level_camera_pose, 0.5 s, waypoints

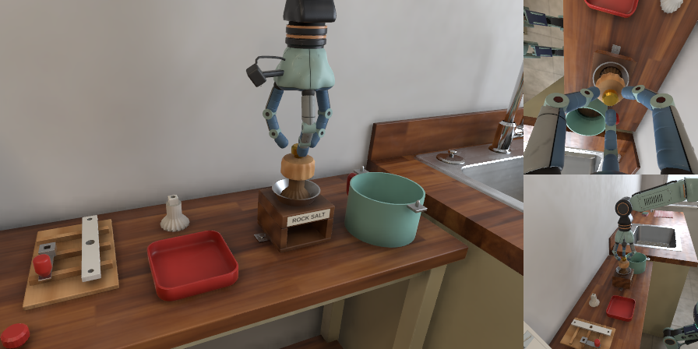R 68 206 575, 1 100 0, -11 1 99, 37, tips 0 -27 146, 23 13 147, -23 13 147. Base. Camera 381, 1 42 91, 100 -3 0
R517551394501600500489501599037t500500500i500500500m500500500 B500500500

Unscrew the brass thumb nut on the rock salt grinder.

R517553394501600499496501600029t500505500i496497500m504498500
